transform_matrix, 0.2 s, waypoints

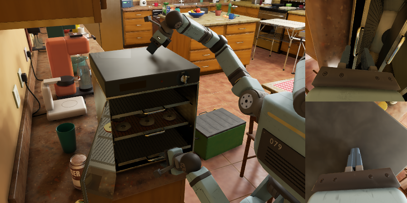R 421 -596 1489, 47 -39 -80, -64 -77 0, 0. L 482 -285 1108, 21 -85 -49, 0 -50 87, 31. Camera 812 451 1798, -31 -83 -46, -93 36 -1
right matrix: 0.610 -0.641 0.466 0.421 -0.511 -0.768 -0.386 -0.596 0.605 -0.003 -0.796 1.489; gripper: 0.000
left matrix: 0.978 -0.002 0.207 0.482 0.179 -0.498 -0.848 -0.285 0.105 0.867 -0.487 1.108; gripper: 0.031

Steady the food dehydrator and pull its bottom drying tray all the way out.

right matrix: 0.621 -0.639 0.454 0.422 -0.517 -0.769 -0.377 -0.596 0.590 0.000 -0.808 1.480
left matrix: 0.978 0.009 0.210 0.488 0.187 -0.496 -0.848 -0.305 0.096 0.868 -0.486 1.096
